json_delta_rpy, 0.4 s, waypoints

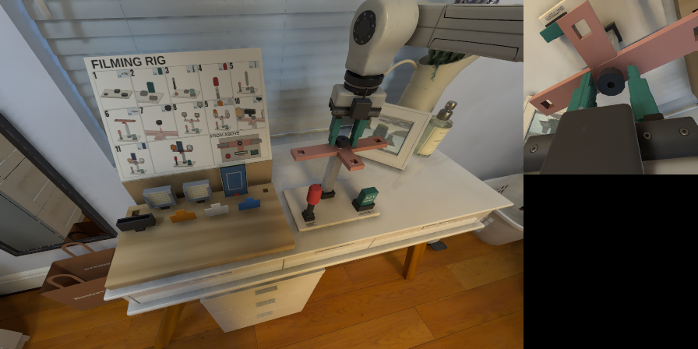R 946 31 975, 0 0 -100, 2 100 0, 40. Base. Head 4 44. Camera 524 200 1255, 71 5 -70, 7 -100 0

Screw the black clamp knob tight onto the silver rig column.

{"arm": {"position": {"x": -0.6, "y": 0.5, "z": 0.2}, "rotation": {"roll": 0.0, "pitch": 0.0, "yaw": 50.8}}, "base": {"forward": -0.3, "left": 0.3, "turn_left": 0.0}, "head": {"pan": 0.1, "tilt": 0.0}}
